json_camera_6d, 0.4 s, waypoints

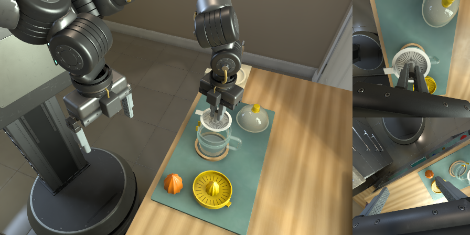R -145 23 585, 0 66 76, 63 -59 51, 110. L 120 -9 814, 0 65 76, 77 48 -42, 13. Base. Camera 762, 0 -66 -76
{"right": {"position": [-0.145, 0.023, 0.585], "rotation": [-0.774, -0.477, 0.416, 0.633, -0.585, 0.507], "gripper": 0.110}, "left": {"position": [0.120, -0.009, 0.814], "rotation": [0.638, -0.582, 0.504, 0.770, 0.481, -0.418], "gripper": 0.013}, "base": [0.000, 0.000, 0.000]}

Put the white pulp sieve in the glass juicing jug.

{"right": {"position": [-0.145, 0.022, 0.585], "rotation": [-0.774, -0.477, 0.417, 0.633, -0.586, 0.506], "gripper": 0.110}, "left": {"position": [0.117, 0.003, 0.808], "rotation": [0.647, -0.573, 0.503, 0.763, 0.485, -0.428], "gripper": 0.000}, "base": [0.000, 0.000, 0.000]}
